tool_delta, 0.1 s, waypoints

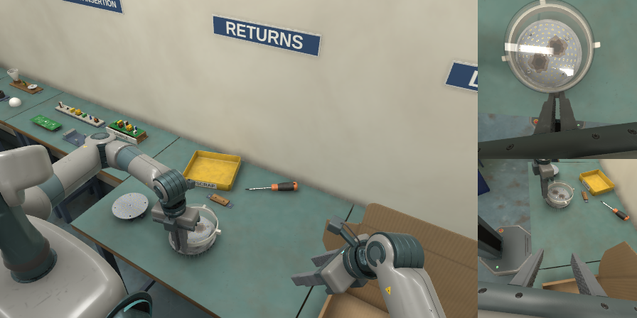R 148 702 460, -39 82 43, 74 0 68, 60. L -188 897 676, 0 100 0, 95 0 -31, 9. Base. Camera 968, -1 63 78, 100 1 0

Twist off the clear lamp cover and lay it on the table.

R499501500501499499500 L544569485500500516491 B500499500
